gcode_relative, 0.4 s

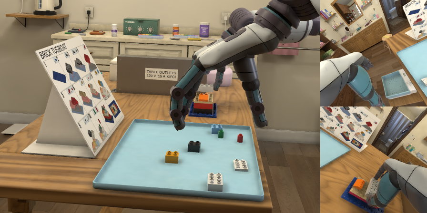R 769 -374 98, 2 1 -100, 99 15 2, 36, tips 22 20 153, 21 98 154, 9 55 79. L 582 542 215, 0 0 -100, -94 -33 0, 119, tips 22 14 152, 30 -130 154, 6 -130 154. Base. Camera 458 1436 438, 24 -94 -23, -97 -26 4

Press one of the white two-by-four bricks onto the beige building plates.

T1 G91 G1 X-0.4 Y0.1 Z-16.8 A0.0 B0.0 C0.0 S20.3
